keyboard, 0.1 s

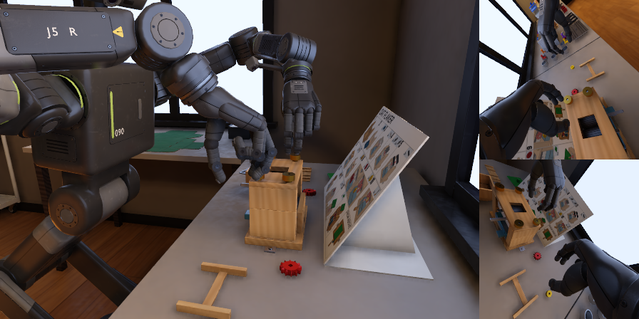R -6 157 473, 0 100 0, 96 0 29, 40, tips 15 19 124, 24 74 125, 6 74 125, -10 40 66, -21 39 59. L 108 161 665, -1 100 1, 6 -1 100, 40, tips 16 -19 124, 24 -74 125, 6 -75 125, -10 -40 66, -21 -39 59. Base. Camera 377, -1 28 96, 100 2 0

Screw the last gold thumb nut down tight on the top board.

L> a2 f4 s8 q8 x1
